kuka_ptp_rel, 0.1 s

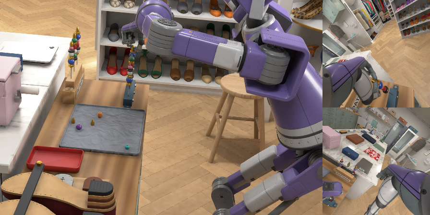R joints 149 58 -68 88 -96 103 -152, 516 -323 421, 0 0 -100, 100 0 0, 96, tips 15 -12 123, 21 106 124, 4 106 125, -13 107 122. L joints 130 1 -93 88 69 -60 51, 509 -201 153, 3 -2 -100, -72 69 -4, 1, tips 16 -35 106, 19 -57 108, 7 -45 63, -10 -43 56. Torso joints 349. Base. Camera 343 1640 879, 2 -89 -46, -99 -7 9

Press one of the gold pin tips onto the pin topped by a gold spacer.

L: PTP_REL {A1 -0.12, A2 -0.02, A3 -0.07, A4 0.00, A5 -0.15, A6 0.06, A7 0.07}
L: GRIP(0.0)
L: SET_index({index_x 1.0, index_y -0.1, index_z 0.9})
